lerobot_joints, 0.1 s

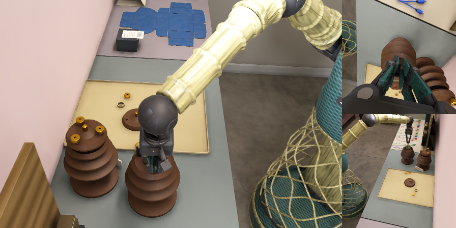R joints 126 -7 15 57 -18 -79 -42, 928 -59 1066, -9 -20 -98, 89 -46 1, 13. Torso joints 602. Base. Camera 1189 420 1765, -39 -62 -69, -87 49 5
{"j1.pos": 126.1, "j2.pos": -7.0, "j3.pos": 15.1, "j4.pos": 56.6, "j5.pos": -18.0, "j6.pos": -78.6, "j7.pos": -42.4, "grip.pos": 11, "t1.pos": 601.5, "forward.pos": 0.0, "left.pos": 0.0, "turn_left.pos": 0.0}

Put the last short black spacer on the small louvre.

{"j1.pos": 125.2, "j2.pos": -7.1, "j3.pos": 14.9, "j4.pos": 57.9, "j5.pos": -18.1, "j6.pos": -76.6, "j7.pos": -41.9, "grip.pos": 8, "t1.pos": 601.6, "forward.pos": 0.0, "left.pos": 0.0, "turn_left.pos": 0.0}
